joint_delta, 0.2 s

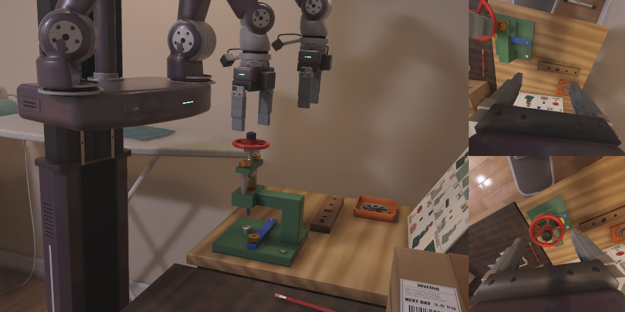R joints -46 24 16 104 0 38 46, 328 86 286, 0 0 -100, -1 100 0, 94. L joints 15 6 23 112 0 39 0, 370 274 324, -1 0 -100, -26 97 0, 94. Torso joints 794. Base. Camera 906 -805 469, -56 80 -24, 81 58 4

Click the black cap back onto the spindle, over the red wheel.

R491447485527500542508500 L500499500501500500500501 B500500500
